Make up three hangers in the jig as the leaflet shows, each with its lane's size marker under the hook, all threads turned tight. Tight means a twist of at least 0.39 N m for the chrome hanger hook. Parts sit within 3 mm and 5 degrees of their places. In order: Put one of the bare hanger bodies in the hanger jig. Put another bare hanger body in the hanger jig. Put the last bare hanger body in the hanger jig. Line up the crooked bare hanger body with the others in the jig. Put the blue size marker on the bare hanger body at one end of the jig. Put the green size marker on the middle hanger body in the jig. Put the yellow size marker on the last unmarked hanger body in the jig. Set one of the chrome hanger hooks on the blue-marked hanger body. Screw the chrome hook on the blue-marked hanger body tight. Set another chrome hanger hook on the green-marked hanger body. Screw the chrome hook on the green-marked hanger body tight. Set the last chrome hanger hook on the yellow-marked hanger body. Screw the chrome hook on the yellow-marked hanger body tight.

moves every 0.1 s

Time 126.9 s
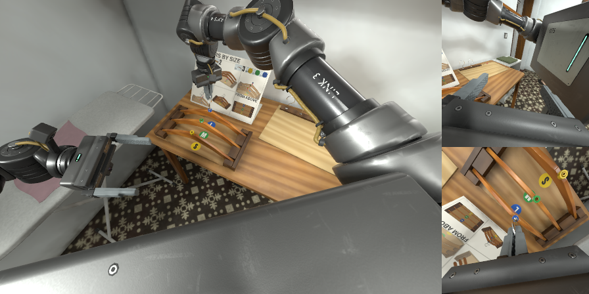C557 R486612388500600500410500456003e523533339 L457576288599512503502506400110e349585236

R500500500500556500500e500505501
R501501500500553500500
R501500500500534500500
hold
R500500500500502500500
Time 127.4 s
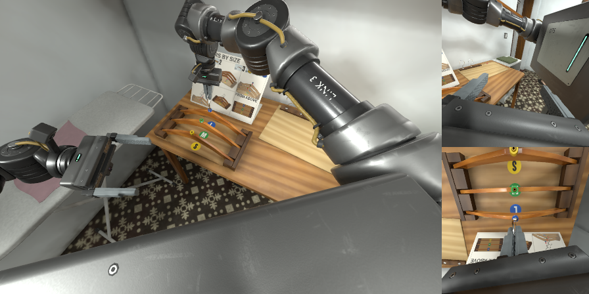C557 R486612388500600500403500526003e522536339 L457576288599512503502506400110e349585236

hold
hold
R501500500500499500540
R501500500500497500540
R500500500500493500540
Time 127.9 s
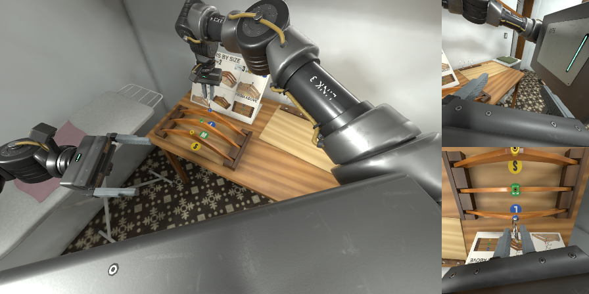C557 R486612388500600500403500523027e522536339 L457576288599512503502506400110e349585236

R500500500500485500540e505493501
R500500500500468500528
R501499500500453500500
R500500500500445500500
R500500500500444500500
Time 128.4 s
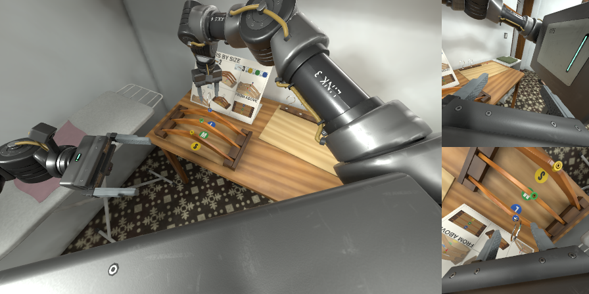C557 R486612388500600500413501451062e524531339 L457576288599512503502506400110e349585236

R500500499499445500500e501494499
R500499500500444500500e501498500
R500500500500443501500e501501501
R500500500500444500500
R500500500500444500500e501499500
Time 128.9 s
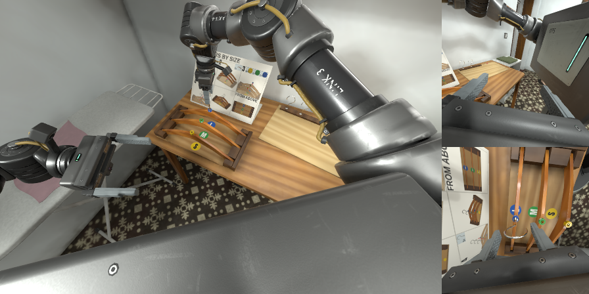C557 R486612388500600500498500400062e525529339 L457576288599512503502506400110e349585236

R500499499500444500500e499501500
R501500500500444500500e499501500
R500500500500444500500e500499500
R500500500500443500500e500499500
R500500500500444500500e500500500
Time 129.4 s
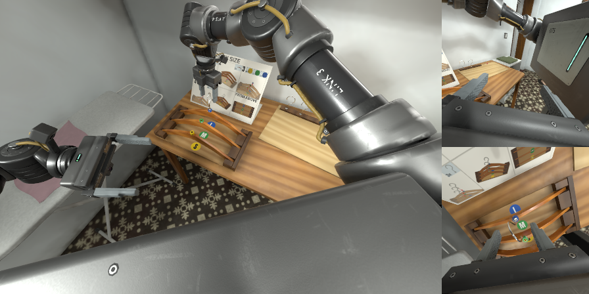C557 R486612388500600500585500448062e525529339 L457576288599512503502506400110e349585236

R500500500500444500500e500501500
R500500500500444500500e501501500
R500500500500443500500e500501500
R500500500500443500500e501500500
R500500500500444500500e501499500
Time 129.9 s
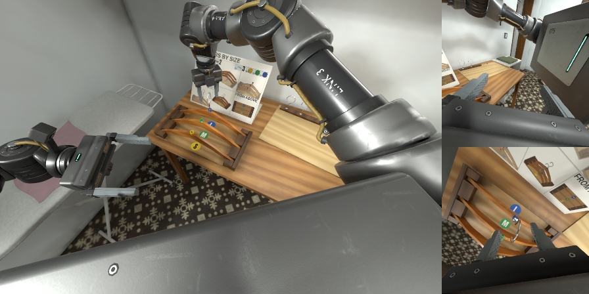C557 R486612388500600500588500547062e525529339 L457576288599512503502506400110e349585236

R501500500500444500500e500499500
R501499500500444500500e500499500
R500500500500444500500e500500500
R500500500500444500500e501500500
R500500500500444500500e500500500
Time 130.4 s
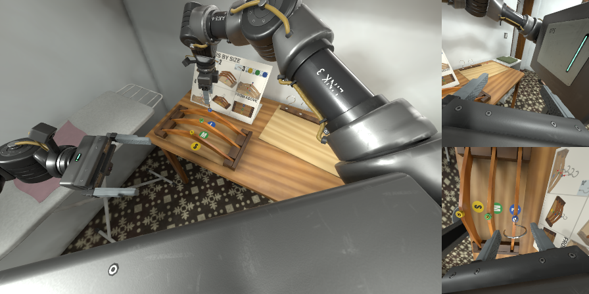C557 R486612388500600500504500600062e525528339 L457576288599512503502506400110e349585236

R500499500500444500500e500500500
R500500500500446500460
R501500499500455500460
R500499499500466500460
R500499500500482500460
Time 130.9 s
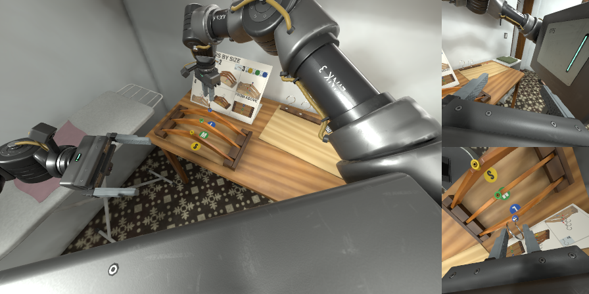C557 R486612388500600500431500572024e525526338 L457576288599512503502506400110e349585236

R500500500500494500469
hold
hold
hold
R500500500500503500500
